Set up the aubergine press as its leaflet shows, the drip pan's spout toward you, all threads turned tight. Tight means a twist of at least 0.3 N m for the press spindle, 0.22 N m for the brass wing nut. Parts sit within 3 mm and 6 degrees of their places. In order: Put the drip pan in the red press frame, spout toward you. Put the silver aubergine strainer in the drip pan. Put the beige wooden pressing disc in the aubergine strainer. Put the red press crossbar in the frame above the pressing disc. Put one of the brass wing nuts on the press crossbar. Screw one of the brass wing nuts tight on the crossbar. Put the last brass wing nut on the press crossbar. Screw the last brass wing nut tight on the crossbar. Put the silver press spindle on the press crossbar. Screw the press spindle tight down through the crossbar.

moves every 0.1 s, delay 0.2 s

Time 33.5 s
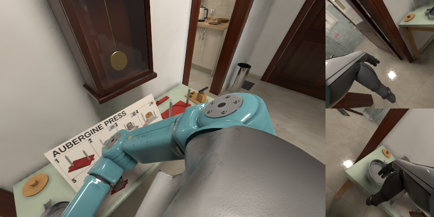C543 R421641251500600500425500566074t515499625i521588626m504588625e470588301 L340617166500600500560500420096t515512623i521394624m504394625e420563125 E437542

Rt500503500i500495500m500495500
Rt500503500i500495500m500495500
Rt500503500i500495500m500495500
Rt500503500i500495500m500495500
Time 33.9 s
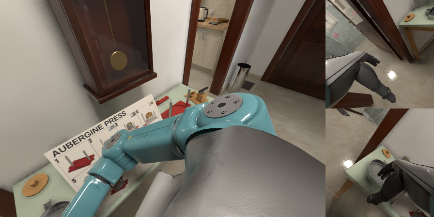C543 R421641251500600500425500566064t515503625i521583625m504581625e470588301 L340617166500600500560500420096t515512623i521394624m504394625e420563125 E437542

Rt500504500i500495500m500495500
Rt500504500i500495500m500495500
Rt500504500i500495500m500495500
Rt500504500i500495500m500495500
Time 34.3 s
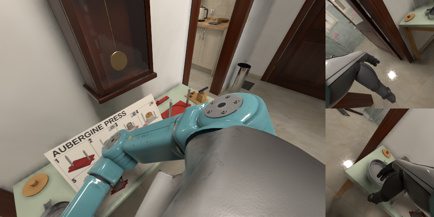C543 R421641251500600500425500566055t515506625i521577625m504576625e470588301 L340617166500600500560500420096t515512623i521394624m504394625e420563125 E437542

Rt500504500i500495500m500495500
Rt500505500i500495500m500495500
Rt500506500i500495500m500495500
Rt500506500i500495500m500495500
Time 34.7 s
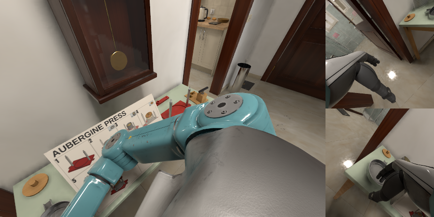C543 R421641251500600500425500566043t515512625i521570625m504568625e470588301 L340617166500600500560500420096t515512623i521394624m504394625e420563125 E437542

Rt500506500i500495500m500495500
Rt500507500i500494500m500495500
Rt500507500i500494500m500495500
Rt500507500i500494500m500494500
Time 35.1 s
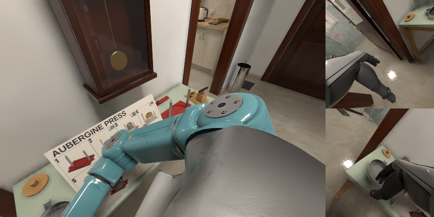C543 R421641251500600500425500566031t515518625i521565626m504563626e470588301 L340617166500600500560500420096t515512623i521394624m504394625e420563125 E437542

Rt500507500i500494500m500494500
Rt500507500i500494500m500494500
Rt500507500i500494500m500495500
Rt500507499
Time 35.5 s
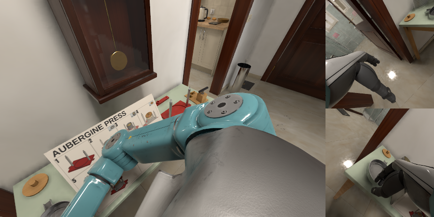C543 R421641251500600500425500566014t515527625i521556626m504555626e470588301 L340617166500600500560500420096t515512623i521394624m504394625e420563125 E437542

R499500501t500503499i500505499m500508499
R495500505500504500500t500495500i500512500m500511500
R490500511500509500500t499488500i500517500m500514500
R485500516500514500500t500484500i500516500m500514500
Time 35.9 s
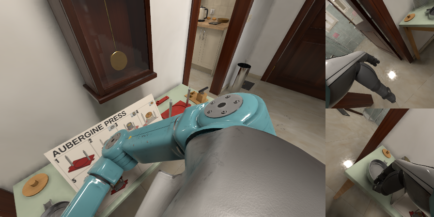C543 R421641251500600500425500566002t516535624i521552626m504552625e470588301 L340617166500600500560500420096t515512623i521394624m504394625e420563125 E437542

R481499519500516500500t500483500i500519500m500516500
R479499520500517500500t500482500i500520500m500518500
R480500521500517501500t500482500i500520500m500518501
R482501520500517501500t500483500i500518499m500520500e493494492
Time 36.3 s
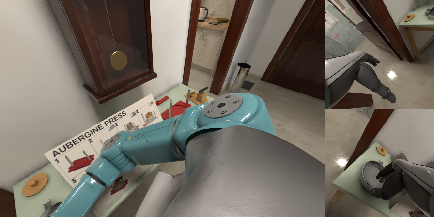C543 R415641257500600500438500578039t515519624i521573626m504571625e469588299 L340617166500600500560500420096t515512623i521394624m504394625e420563125 E437542

R484504517500515500500t500485500i500517499m500521500e491490493
R488509511500509500500t500483497i500516497m500520498e493492493
R494515506501504501500t500482493i500515493m500516495e498498495
R499510502t500483491i500514491m500516491
